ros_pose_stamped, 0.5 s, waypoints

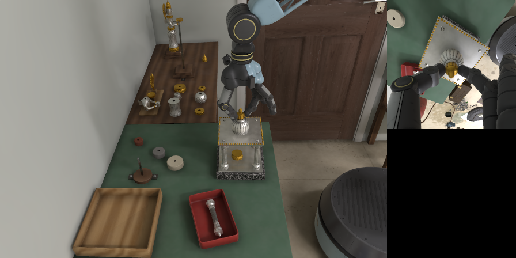R 658 378 220, 1 1 -100, -79 -61 -1, 21, tips 0 -23 175, 30 101 174, 0 21 178, -30 95 176. Camera 511 1175 808, 28 -73 -62, -95 -30 -8
pose: {position: {x: 0.6581, y: 0.3781, z: 0.2202}, orientation: {x: -0.897, y: 0.442, z: -0.002, w: 0.006}}
gripper: {position: 0.0207}
thumb: {thumb_x: 0.0000, thumb_y: -0.0231, thumb_z: 0.1751}
index: {index_x: 0.0303, index_y: 0.1015, index_z: 0.1743}
middle: {middle_x: 0.0000, middle_y: 0.0210, middle_z: 0.1777}
ring: {ring_x: -0.0303, ring_y: 0.0954, ring_z: 0.1758}

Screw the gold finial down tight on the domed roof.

pose: {position: {x: 0.6569, y: 0.3793, z: 0.2214}, orientation: {x: -0.928, y: 0.373, z: -0.002, w: 0.006}}
gripper: {position: 0.0228}
thumb: {thumb_x: 0.0000, thumb_y: -0.0242, thumb_z: 0.1751}
index: {index_x: 0.0303, index_y: 0.1025, index_z: 0.1743}
middle: {middle_x: 0.0000, middle_y: 0.0221, middle_z: 0.1777}
ring: {ring_x: -0.0303, ring_y: 0.0950, ring_z: 0.1760}
